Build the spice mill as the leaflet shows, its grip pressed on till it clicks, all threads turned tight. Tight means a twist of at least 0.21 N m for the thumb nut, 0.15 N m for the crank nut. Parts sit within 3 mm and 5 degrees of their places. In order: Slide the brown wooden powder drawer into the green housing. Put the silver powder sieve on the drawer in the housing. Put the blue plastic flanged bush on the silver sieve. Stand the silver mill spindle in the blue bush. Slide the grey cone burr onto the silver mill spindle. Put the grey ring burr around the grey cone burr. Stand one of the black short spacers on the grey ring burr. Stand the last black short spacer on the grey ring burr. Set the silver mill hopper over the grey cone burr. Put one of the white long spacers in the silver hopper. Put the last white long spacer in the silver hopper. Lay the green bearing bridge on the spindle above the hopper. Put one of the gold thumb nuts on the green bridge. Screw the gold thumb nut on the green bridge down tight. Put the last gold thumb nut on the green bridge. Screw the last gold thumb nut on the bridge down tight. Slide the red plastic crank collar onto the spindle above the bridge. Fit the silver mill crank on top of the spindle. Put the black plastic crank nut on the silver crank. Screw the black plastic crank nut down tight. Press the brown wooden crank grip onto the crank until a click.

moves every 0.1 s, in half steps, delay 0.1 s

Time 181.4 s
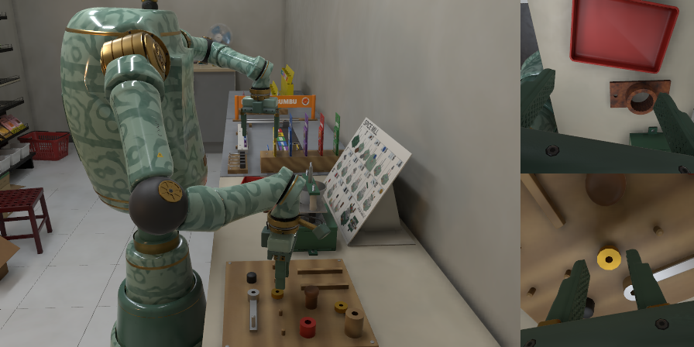C520 R514643463499600500478500403038e462575415 L502603620500600501598500478098e452536670

R482538505
R486544503500500498500
R494540502
R498522500
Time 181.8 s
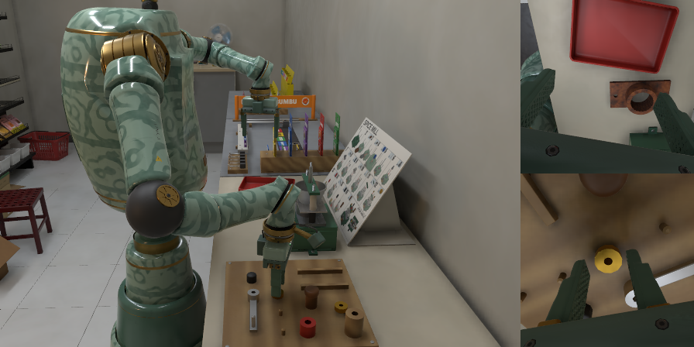C520 R512651464500600500478500403038e459578417 L502603620500600501598500478098e452536670

hold
hold
R500500500500500500462
hold
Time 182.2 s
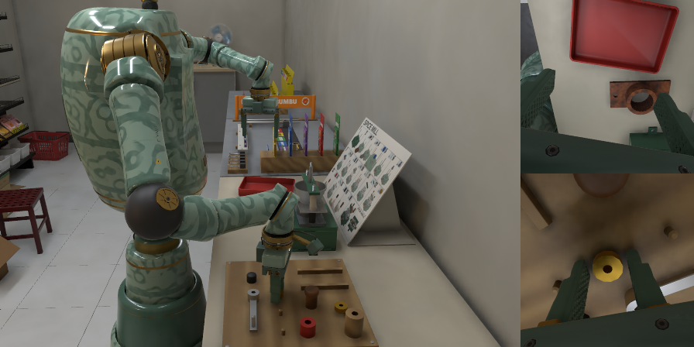C520 R512652464500600500478500403035e459578417 L502603620500600501598500478098e452536670

hold
hold
R500496500
R500474502
R502448508500496500500
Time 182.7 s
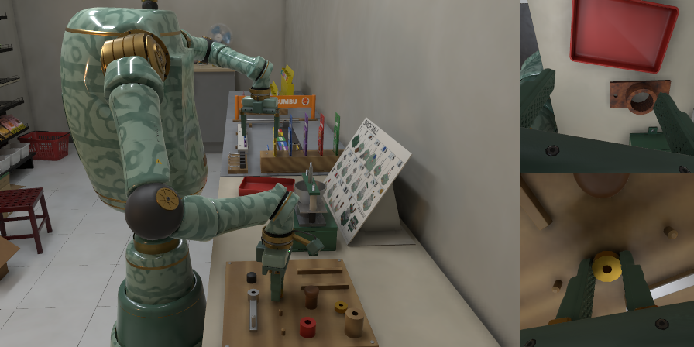C520 R512650464500600500478500403026e459578417 L502603620500600501598500478098e452536670

R507434534500476500500e524496505
R513432567500456500500e543510526
R518434587498442502500e560514543
R522436595500438502500e572512553
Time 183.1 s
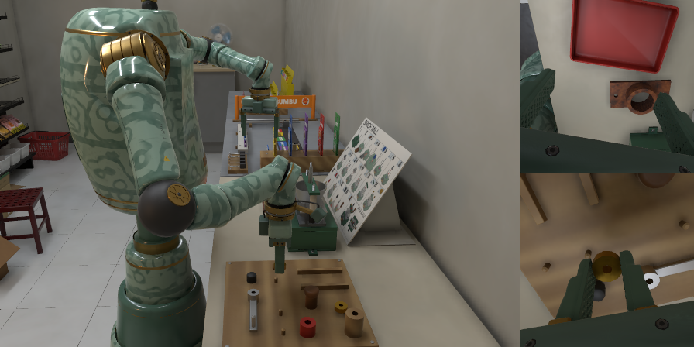C520 R514636476500600500506500400026e468578421 L502603620500600501598500478098e452536670

R522436595500438500500e576508557
R520436595500438500500
R520436595500436500500
R522436595502436500500
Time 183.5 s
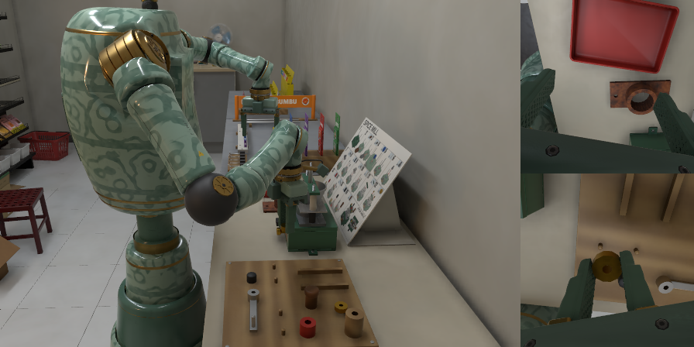C520 R519622497500600499552499415026e485578434 L502603620500600501598500478098e452536670

R522436595502438500500
R526436593500438502500e571474583
R543444582500434500500
R557456566502434500500e547474572
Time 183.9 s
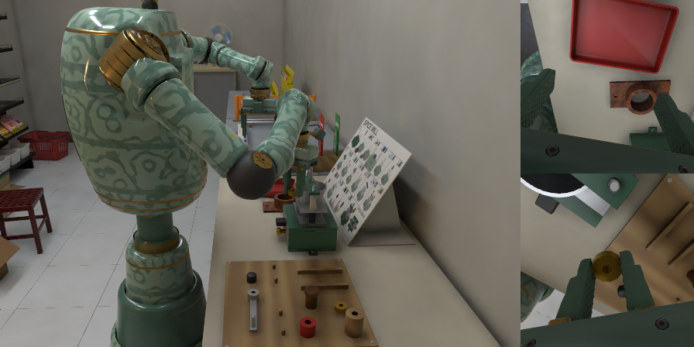C520 R524610515499600499583500444026e498574447 L502603620500600501598500478098e452536670

R560474539502446500500e532476549
R555490516502462500500e515488533
R534498503502480498500
hold
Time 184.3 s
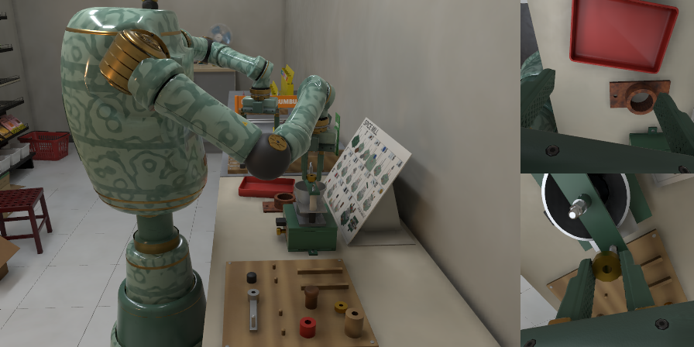C520 R536605523499600500597501477026e505569460 L502603620500600501598500478098e452536670

R500500498
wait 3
R500500498
hold
R500500498
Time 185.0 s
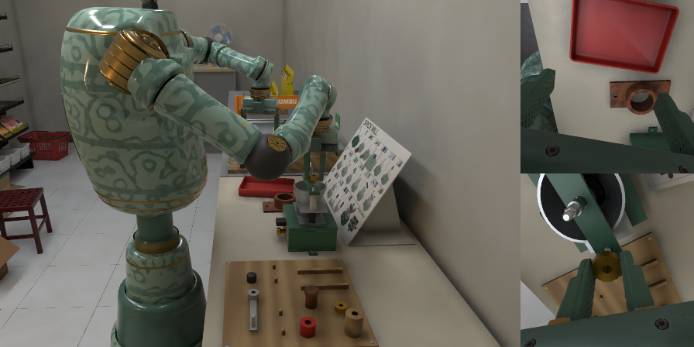C520 R537605523500600500597500478026e505569460 L502603620500600501598500478098e452536670

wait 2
R498506500
R498512500498500502500
R500514500
R500512500
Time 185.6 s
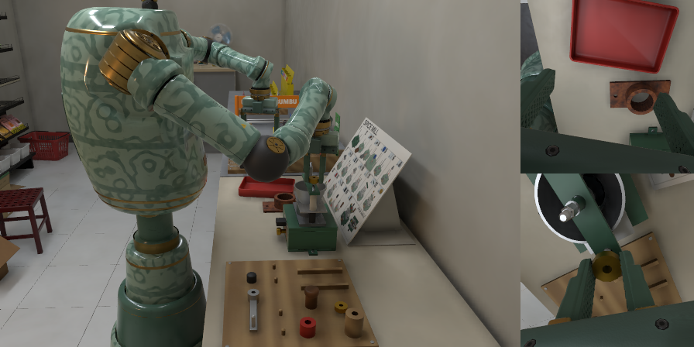C520 R537607523499600499597501478026e504571461 L502603620500600501598500478098e452536670

hold
hold
hold
hold
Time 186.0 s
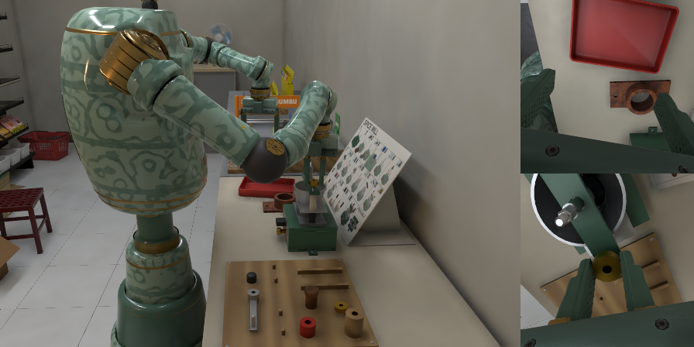C520 R537609523499600499597501478026e504571461 L502603620500600501598500478098e452536670

R500504500
R500508500
R498508500
R498508500
hold
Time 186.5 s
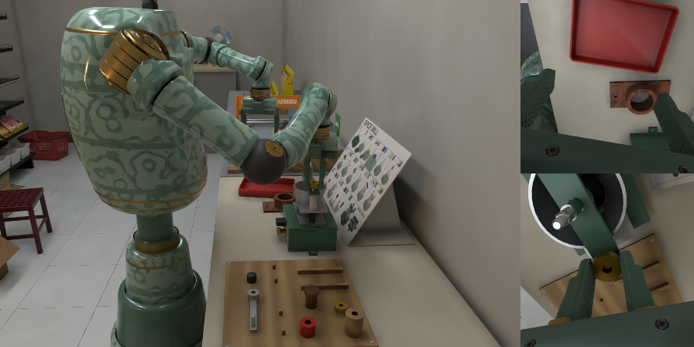C520 R537610523499600499597501478026e503572461 L502603620500600501598500478098e452536670

hold
R500500500500546500500
R500500500500592498500e506490492
R500500500500608498500
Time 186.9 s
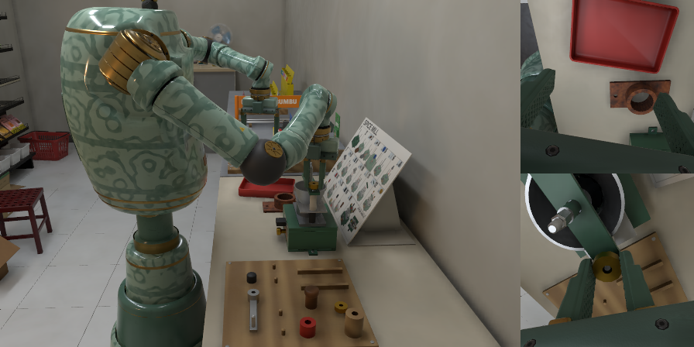C520 R537611523499600499594501465025e503572461 L502603620500600501598500478098e452536670

R500500500500608498500
R500500500500610498500e506486490
R500500500500610498500
R500500500500610500500
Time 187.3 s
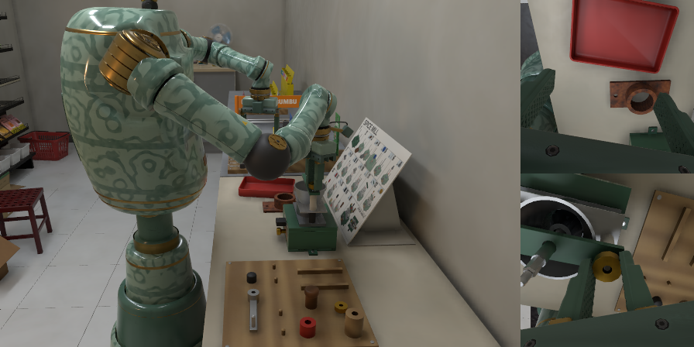C520 R537611523499600500538500408025e505569459 L502603620500600501598500478098e452536670

R500500500500610500500e508486494
R500500500500610500500
R500500500500608500500
R500500500500610500500e506486494
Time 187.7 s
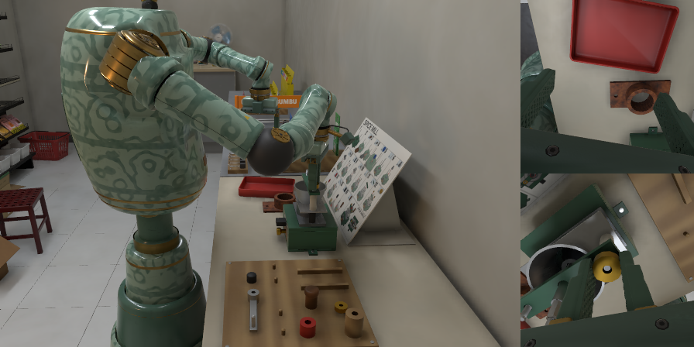C520 R537611523500600500458500409025e507565457 L502603620500600501598500478098e452536670

R500500500500610500500
R500500500500610500500
R500500500500610500500e506486496
R500500500500610500500
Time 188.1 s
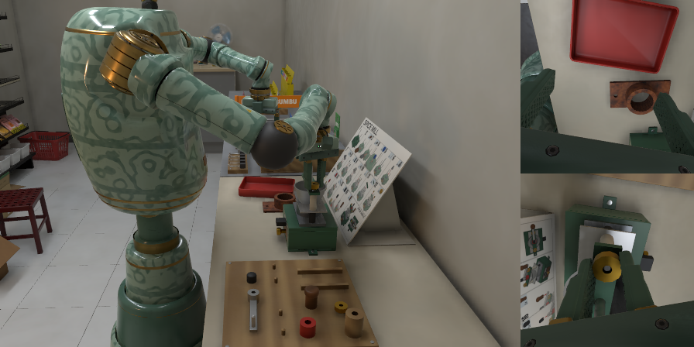C520 R537611523500600501405500470025e509561456 L502603620500600501598500478098e452536670

R500500500500610500500
R500500500500610500500
R500500498500610500500e506488498
R500500498500610500500
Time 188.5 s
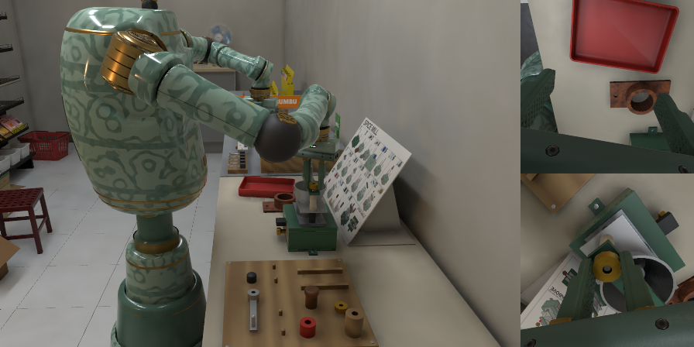C520 R537611523500600500413500550025e510558455 L502603620500600501598500478098e452536670

R500500498500610500500
R500500498500608500500
R500500498500610500500e504488500
R500500498500610500500
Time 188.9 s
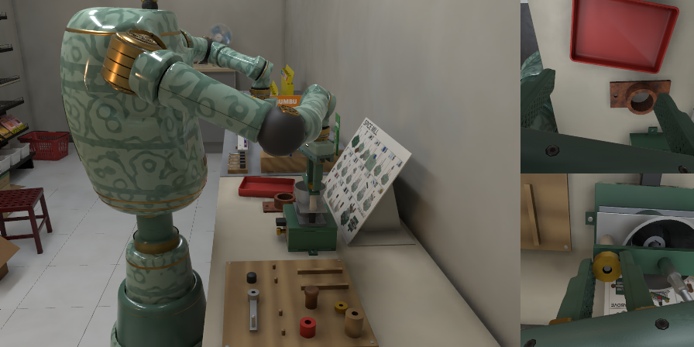C520 R537611523500600500488500599025e512554454 L502603620500600501598500478098e452536670

R500500498500610500500
R500500498500610500500
R500500498500602500500
R500500498500564500500
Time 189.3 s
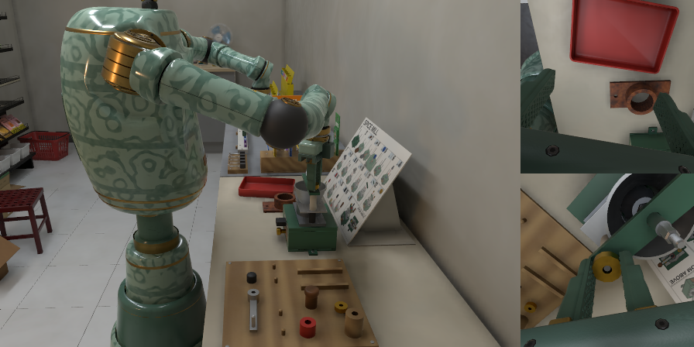C520 R537611523500600500557500582025e513551454 L502603620500600501598500478098e452536670

hold
R500500498500504500500
hold
hold
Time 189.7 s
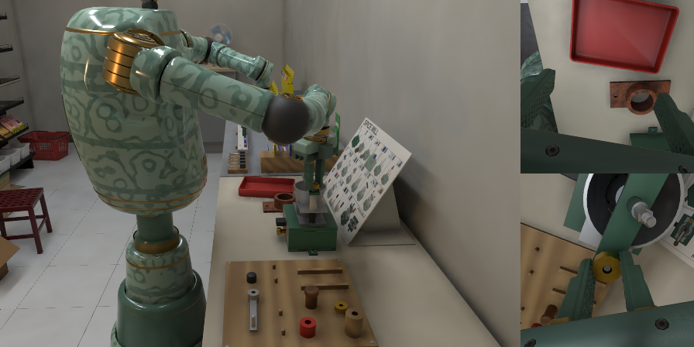C520 R537611523500600500578500562025e513549454 L502603620500600501598500478098e452536670

R500500498500498500511
hold
hold
hold
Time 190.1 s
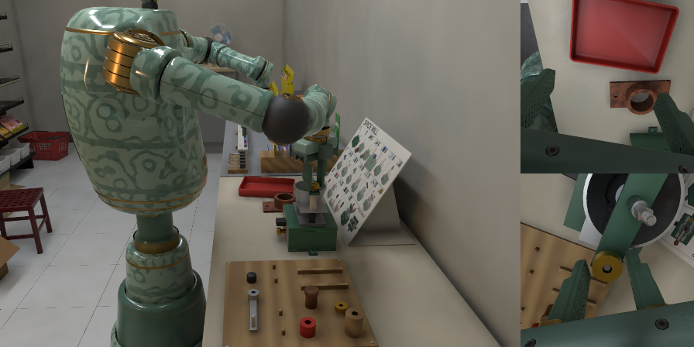C520 R537611522500600500578500563036e513549454 L502603620500600501598500478098e452536670

R498498502500492500500e498508502
R498498502500456500500e496514502
R500500500500418500500
R500500500500400500500
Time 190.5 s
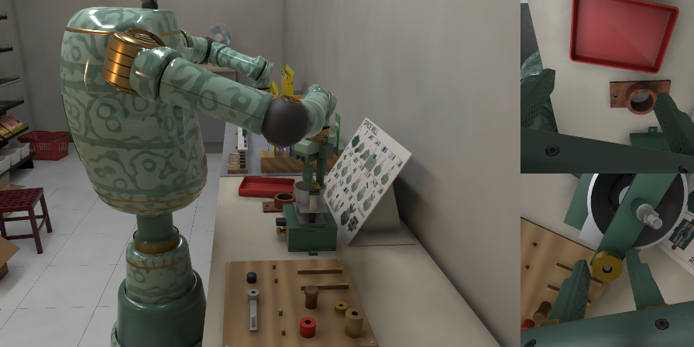C520 R537611523500600500568500573036e513551454 L502603620500600501598500478098e452536670

R500498500500396500500
R498500500500396500500
R500500500500396500500e494520502
R500500500500396500500
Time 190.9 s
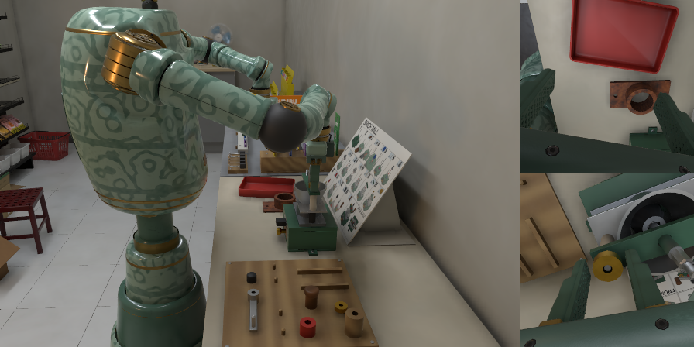C520 R537611523500600500498500600036e512553454 L502603620500600501598500478098e452536670

R498498500500396500500
R498498500500396500500
R498500500500396500500
R500500498500396500500e492520504
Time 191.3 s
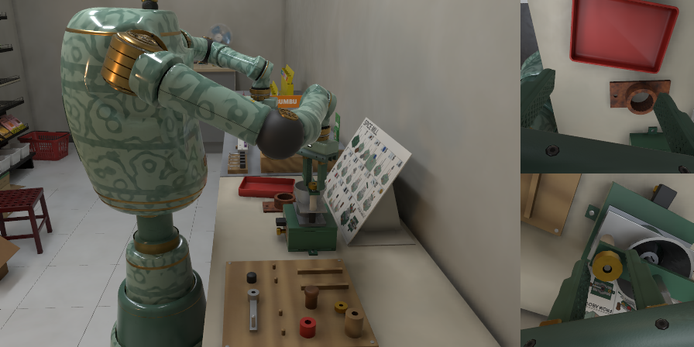C520 R537611523500600500422500562036e510558455 L502603620500600501598500478098e452536670

R500498500500396500500
R500500500500396500500
R500500500500396500500
R500500500500396500500
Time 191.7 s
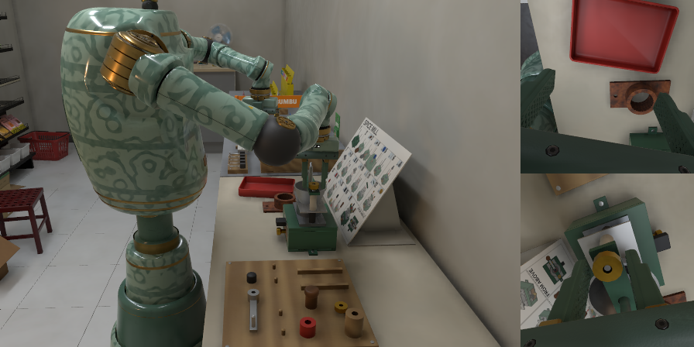C520 R537611523499600500401499489036e509561456 L502603620500600501598500478098e452536670

R500500500500396498500e490520506
R498498500500396500500
R498498500500396500500
R498500500500396500500
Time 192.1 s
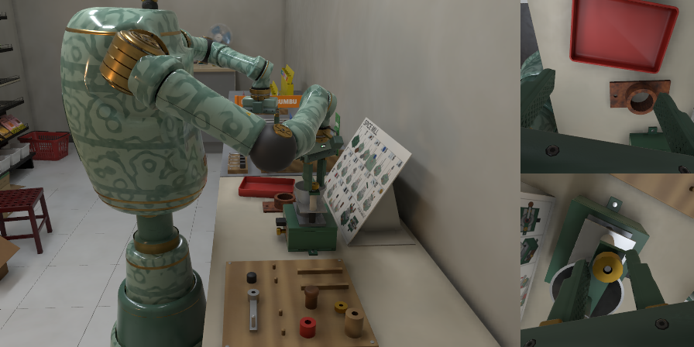C520 R537611523500600500431500428036e508564457 L502603620500600501598500478098e452536670

R500500500500396500500e490520506
R500500500500396500500
R498500500500398500500
R500498500500396500500
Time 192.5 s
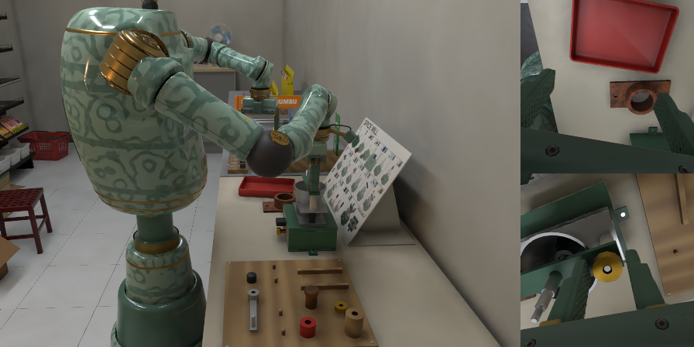C520 R537611523499600500512500401036e506568458 L502603620500600501598500478098e452536670

R500500500500396500500e490518508
R500500500500396500500
R498500500500396500500
R498500498500396500500e488518509
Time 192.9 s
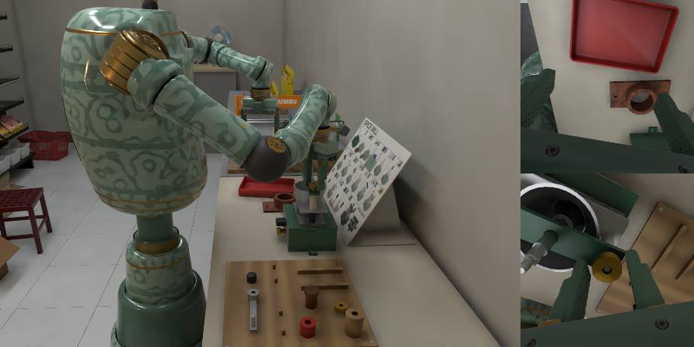C520 R537611523499600500578500438036e504571460 L502603620500600501598500478098e452536670

R500500500500404500500
R500498500500440500500
hold
hold
